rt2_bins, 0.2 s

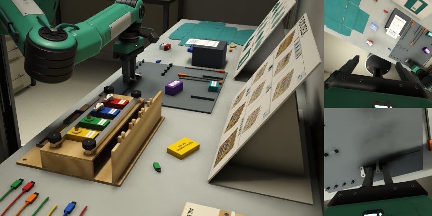R 437 -215 20, 0 0 -100, -41 -91 0, 27. L 563 111 319, 0 0 -100, 0 -100 0, 110. Base. Camera 526 -1298 431, 2 90 -43, 100 0 3

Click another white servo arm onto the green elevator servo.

0 128 128 128 128 128 128 255 128 128 128 128 128 128 0 128 128 128
